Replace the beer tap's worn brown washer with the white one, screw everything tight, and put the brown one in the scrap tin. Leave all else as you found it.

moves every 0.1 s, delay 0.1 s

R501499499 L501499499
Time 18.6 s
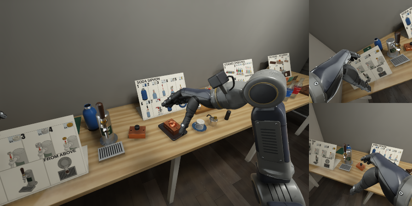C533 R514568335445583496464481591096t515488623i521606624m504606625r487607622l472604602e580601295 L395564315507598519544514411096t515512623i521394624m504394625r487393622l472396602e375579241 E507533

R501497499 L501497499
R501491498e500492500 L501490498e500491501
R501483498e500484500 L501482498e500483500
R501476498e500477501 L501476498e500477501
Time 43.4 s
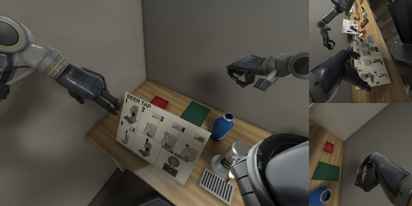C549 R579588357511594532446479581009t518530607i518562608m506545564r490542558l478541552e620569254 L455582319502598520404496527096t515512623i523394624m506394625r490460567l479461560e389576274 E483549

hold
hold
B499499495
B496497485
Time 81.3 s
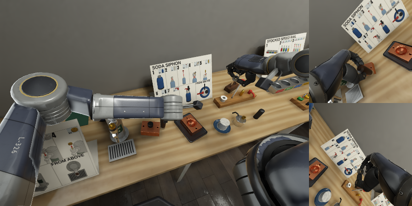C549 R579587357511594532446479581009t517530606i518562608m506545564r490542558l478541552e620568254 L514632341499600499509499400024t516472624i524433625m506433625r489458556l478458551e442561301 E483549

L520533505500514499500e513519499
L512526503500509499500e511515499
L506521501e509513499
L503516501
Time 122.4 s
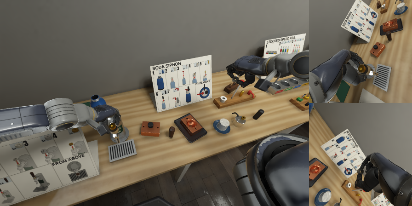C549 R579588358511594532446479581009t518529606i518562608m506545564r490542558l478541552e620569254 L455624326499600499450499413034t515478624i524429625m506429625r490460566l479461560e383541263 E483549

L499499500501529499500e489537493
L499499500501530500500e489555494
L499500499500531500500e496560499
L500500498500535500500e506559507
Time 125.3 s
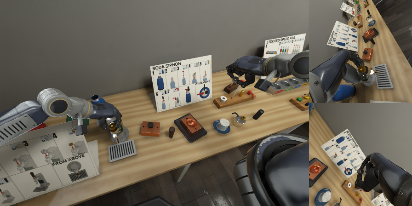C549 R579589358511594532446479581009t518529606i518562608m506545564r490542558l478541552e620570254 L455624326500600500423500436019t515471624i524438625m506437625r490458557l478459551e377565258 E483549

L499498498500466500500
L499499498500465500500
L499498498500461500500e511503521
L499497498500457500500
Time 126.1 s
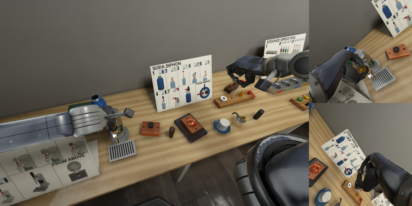C549 R579588358511594532446479581009t518529606i518562608m506545564r490542558l478541552e620569254 L455622326501600500543500410019t516471624i524437625m506437625r490458556l478459551e393563281 E483549

Re500500502 L500500498499452501500e542483534
L499498498499462501500t500485496i498509498e535473523
Rt500501500 L499489498500476501500e522471512
L499479498e511470503
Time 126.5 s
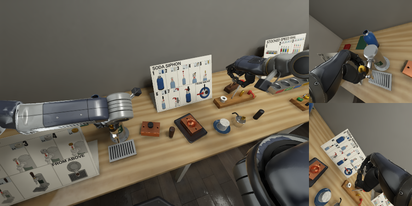C549 R579588358511594532446479581009t518529606i518562608m506545564r490542558l478541552e620569254 L455622326500600500589500454019t516471624i524437625m506437625r489458556l478459551e407554290 E483549

L501475497e505468498
L504475497499501500500e506470497
L510484497501507500500e505480498
L514496497504514500500e503491499
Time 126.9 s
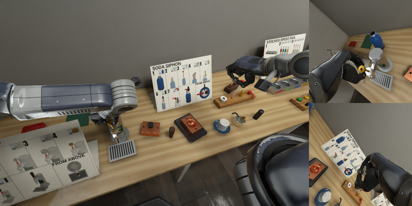C549 R579588358511594532446479581009t518529607i518562608m506545564r490542558l478541552e620569254 L456612326500600501590500456019t516471624i523438625m506437625r489458556l478459551e410542290 E483549

L516505496505518500500e502499501
L518510495505518500500e504503503
L520514495505518500500e506505505
L520516495505518500500e505506505
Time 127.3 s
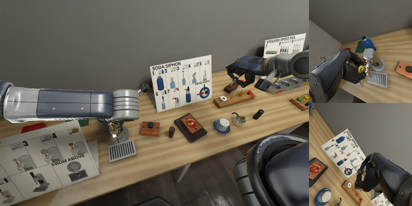C549 R579588358511594532446479581009t518529607i518562608m506545564r490542558l478541552e620569254 L464615325501600508575505434019t516471624i523438625m506437625r489458556l478459551e412542291 E483549

L520518495505518499500t499485496e504511505
Rt499502498 L520520495505518499500e505519506
L520523496504518500500e507518507
L520527496501518501500e509515507
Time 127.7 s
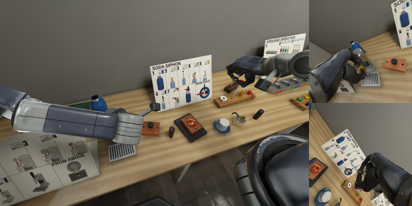C549 R579588358511594532446479581009t517529607i518562608m506545564r490542558l478541552e620569254 L473624324504599514555510417019t514472624i523438625m506437625r489458556l478459551e414549294 E483549

L520531496498518502500e511514507
L520533497497518502500t502484496i499507498e511516506
L520536498496518502500e513517506
L520539497496518502500e515518506
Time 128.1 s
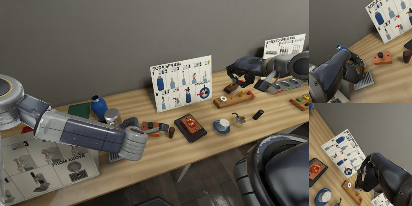C549 R579589358511594532446479581009t517530606i518562608m506545564r490542558l478541552e620569254 L483638322504599510530508405019t514471624i523438625m506437625r489458556l478459551e419556297 E483549

L520540497496518503500
L520541497496517503500
L517538497497516502500e514521503
L513535497497514502500e511517502
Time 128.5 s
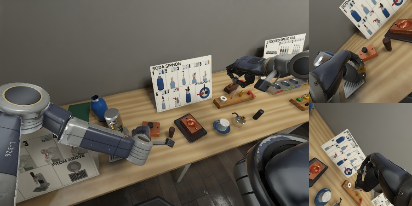C549 R579589358511594532446479581009t517530606i518562608m506545564r490542558l478541552e620569254 L492656321501600502503502400019t514471624i524438625m506437625r489458556l478459551e426565299 E483549

L508527498498509501500e509515501
L504521498499504500500e508512501
L502517499e501518498
L502516499e496525495
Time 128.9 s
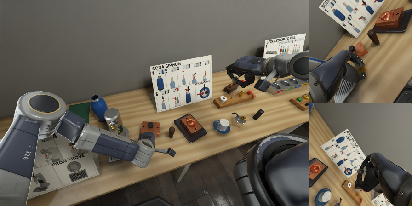C549 R579588357511594532446479581009t517530606i518562608m506545564r490542558l478541552e620569254 L495667321500600499491499400019t514471624i524438625m506437625r489458556l478459551e429572299 E483549

L500516499
L499517499
L500517499
L500516499
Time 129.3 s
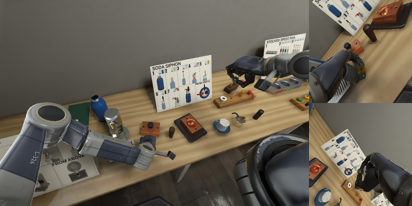C549 R579588358511594532446479581009t517530606i518562608m506545564r490542558l478541552e620569254 L496675321500600499491499400019t514471624i524438625m506437625r489458556l478459551e429580297 E483549

L499510499
hold
hold
Lt501490497i499505498m500505498
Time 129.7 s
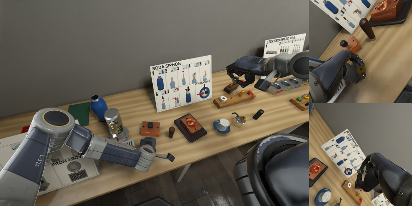C549 R579588358511594532446479581009t517530606i518562608m506545564r490542558l478541552e620569254 L496679321500600500491500400019t515471624i524438625m506437625r489458556l478459551e429582297 E483549

L500500499t500498500i500501500m500501500
L500500499500499500500t500501500i500499500m500499500
Lt500502500i500497500m500497500
L499500498501499500500t500503500i500496500m500496500
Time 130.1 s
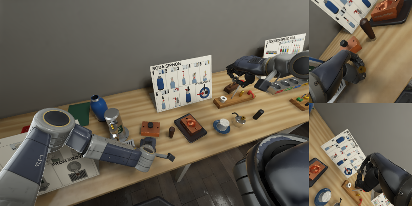C549 R579588358511594532446479581009t517530606i518562608m506545564r490542558l478541552e620569254 L496679321500600499492499400022t514473625i524437626m506436625r490458556l478459551e429582297 E483549

L499498499t500506500i500492500m500494500r500501501l500501501
L500488499t500512500i500488500m500490500r501503503l501502503e499490503
L500475499t501509500i500491500r500502506l501502505e497480505
L499464499t501504500e493476504
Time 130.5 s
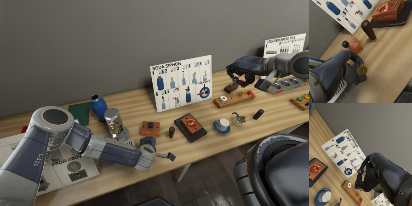C549 R579588358511594532446479581009t517530606i518562608m506545564r490542558l478541552e620569254 L496675321500600500493500400040t514481625i524426626m506427625r490460558l478460553e429581297 E483549

L498458499r500500503e490472503
L496459499499502500500r500500502l500500502e487471501
L495464499499504500500r500500502
L496478499r500500502l500500502e483497495
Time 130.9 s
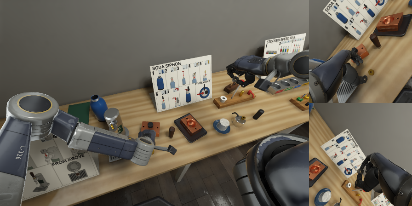C549 R579588358511594532446479581009t517530606i518562608m506545564r490542558l478541552e620569254 L495657321500600500490500400044t515483625i524424626m506424625r490460563l478461557e423566298 E483549

Lr500500502e484521492
Lr500500502l501500502e484534489
L500500500e486536487
Le489535486
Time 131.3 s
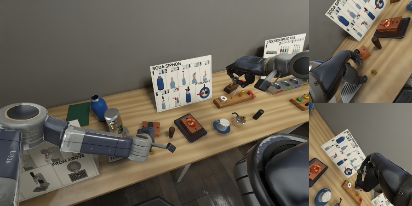C549 R579588358511594532446479581009t517530606i518562608m506545564r490542558l478541552e620569254 L494655321500600499489499401044t515483625i524424626m506424625r490460565l479461559e418574295 E483549

Le491536484
Le493536482
L497495499501504500500m500499500e490524484
L494485499501511500500
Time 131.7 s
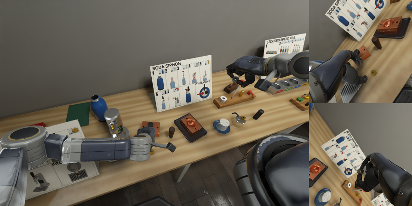C549 R579588358511594532446479581009t517530606i518562608m506545564r490542558l478541552e620569254 L494655321500600499489499401044t515483625i524424626m506424625r490460566l479461560e414590288 E483549

L491477499500516500500
L489475500500518500500
L488475501500519499500
L487475500500519499500e475469492
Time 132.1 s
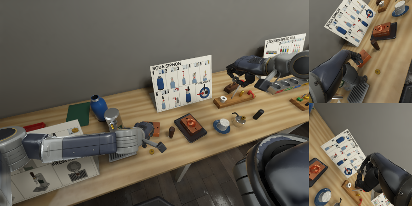C549 R579588358511594532446479581009t517530606i518562608m506545564r490542558l478541552e620569254 L490644322500600500462500408045t515483625i524424626m506423625r490460566l479461560e402583284 E483549

L487475500500519500500e478465493
L488476500500518500500
L488476500500518500500
L487477500499519500500
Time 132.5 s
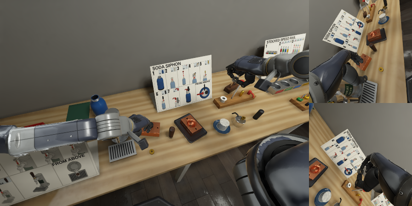C549 R579588358511594532446479581009t517530606i518562608m506545564r490542558l478541552e620569254 L485633322500600500438500422045t515483625i524424626m506423625r490460566l479461560e393569280 E483549

L487478501499519500500
L487480501500519500500
L487481500500519500500
L488482500500518499500
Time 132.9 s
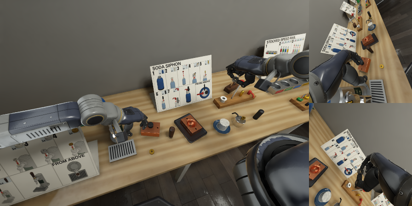C549 R579588358511594532446479581009t517530606i518562608m506545564r490542558l478541552e620569254 L480625323499600500420500440045t515483625i524424626m506423625r490460566l479461560e389561276 E483549

L488483499500519499500
L488485499500519500500
L487486500500519500500e499508498
L488488500500519500500e500505500
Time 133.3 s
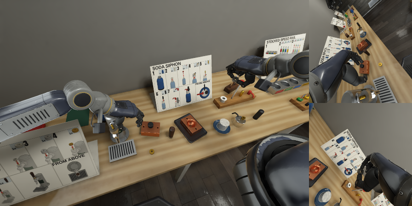C549 R579588358511594532446479581009t517530606i518562608m506545564r490542558l478541552e620569254 L474618324500600500405500468045t515483625i524424626m506423625r490460566l479461560e386563272 E483549

L488489500500519500500
L487490500500519500500
L487492500500519500500
L488493500500519501500
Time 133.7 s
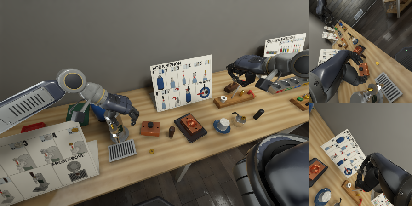C549 R579588358511594532446479581009t517530606i518562608m506545564r490542558l478541552e620569254 L469613324501600500400501496045t515483625i524424626m506423625r490460566l479461560e387566273 E483549

L488494500500518501500e507501508
L487495500500518500500e507499508
L487496500500519500500e507498508
L487497501500519500500
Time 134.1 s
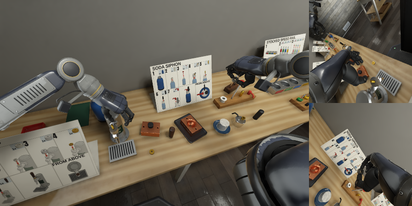C549 R579589358511594532446479581009t517530606i518562608m506545564r490542558l478541552e620569254 L463612325500600500403500524045t515483625i524424626m506423625r490460566l479461560e389566276 E483549

L488497501500518500500
L489497500500518500500
L490498499500519501500
L490500500500519501500e512495512
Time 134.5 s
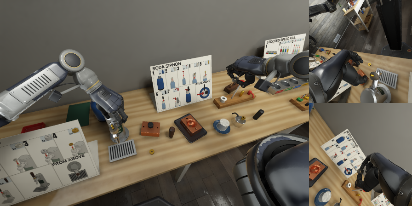C549 R579589358511594532446479581009t517530606i518562608m506545564r490542558l478541552e620569254 L459610325501600500412501547045t515483625i524424626m506423625r490460566l479461560e392567279 E483549

L491504500500516500500e510494510
L491510499500510500500e505497505
L492516499500505501500e503502503
L495521499e502508501
